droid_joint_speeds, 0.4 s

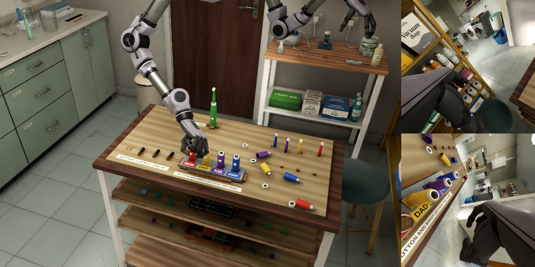R joints -34 28 88 -43 -18 37, 297 -499 140, 16 -56 -81, 97 23 3, 12, tips 16 28 108, 23 65 109, 5 43 74, -11 40 66, -27 38 59. L joints 24 2 120 2 -107 1, 520 278 461, 0 0 -100, -100 0 0, 96, tips 15 12 123, 26 -105 124, 5 -106 125, -16 -106 122, -40 -102 103. Torso joints 781. Base. Camera 975 -1224 953, -54 61 -58, 75 66 0

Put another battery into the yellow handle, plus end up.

[-0.09, 0.23, 0.19, 2.04, -0.22, -1.52, 0.88, 0.000, 0.000, 0.000, 0.000, 0.000, 0.000, 0.000, 0.000, 0.000, 0.000, 0.000, 0.000, 0.000, 0.000, 0.000, 0.00, 0.00, 0.00, 0.00, 0.00, 0.00, 0.00, 0.000, 0.000, 0.000, 0.000, 0.000, 0.000, 0.000, 0.000, 0.000, 0.000, 0.000, 0.000, 0.000, 0.000, 0.000, 0.000, 0.000, 0.000, 0.000]
